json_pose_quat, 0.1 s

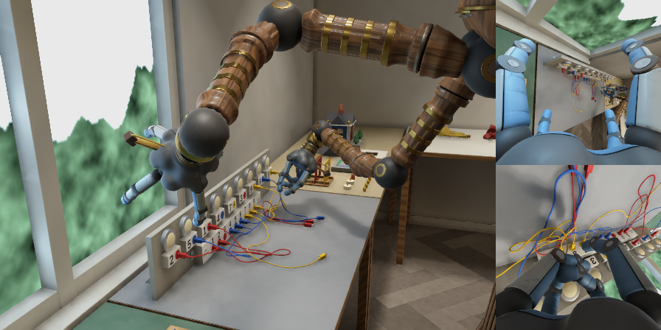R 722 -376 120, 40 51 -76, 46 61 65, 0, tips 0 18 153, 22 0 178, 0 -24 109, -23 0 179. L 704 454 439, 61 -61 -51, 56 -13 82, 195, tips 0 110 179, 110 0 179, 0 -110 179, -110 0 179. Base. Camera 186 1275 747, 37 -88 -29, -93 -38 -3
{"right": {"position": [0.722, -0.376, 0.120], "rotation": [0.114, 0.302, 0.889, 0.325], "gripper": 0.000, "thumb": [0.000, 0.018, 0.153], "index": [0.022, 0.000, 0.178], "middle": [0.000, -0.024, 0.109], "ring": [-0.023, 0.000, 0.179]}, "left": {"position": [0.704, 0.454, 0.439], "rotation": [0.481, 0.742, 0.452, 0.116], "gripper": 0.195, "thumb": [0.000, 0.110, 0.179], "index": [0.110, 0.000, 0.179], "middle": [0.000, -0.110, 0.179], "ring": [-0.110, 0.000, 0.179]}, "base": [0.000, 0.000, 0.000]}

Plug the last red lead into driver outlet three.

{"right": {"position": [0.705, -0.368, 0.111], "rotation": [0.068, 0.190, 0.921, 0.334], "thumb": [0.000, 0.022, 0.149], "index": [0.022, 0.000, 0.179], "middle": [0.000, -0.026, 0.114]}}
